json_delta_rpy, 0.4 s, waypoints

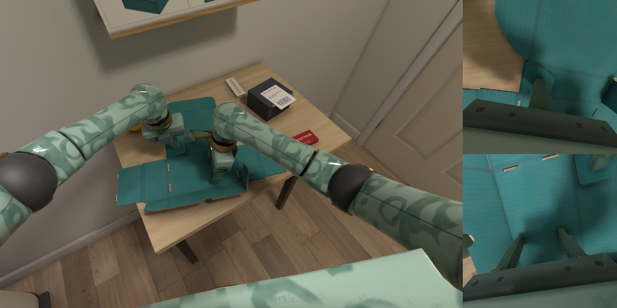R 467 -21 17, -1 25 -97, 100 4 0, 70. L 573 85 23, 9 -12 -99, 4 -99 12, 0. Base. Head -10 55. Camera 117 -13 595, 56 -10 -82, -18 -98 0

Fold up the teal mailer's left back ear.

{"right": {"position": {"x": -1.3, "y": -2.0, "z": -14.8}, "rotation": {"roll": -0.4, "pitch": -0.2, "yaw": 0.0}, "grip": 0.63}, "left": {"position": {"x": 8.1, "y": -0.4, "z": -3.7}, "rotation": {"roll": 0.8, "pitch": -1.0, "yaw": -0.1}}, "head": {"pan": -0.1, "tilt": 0.0}}
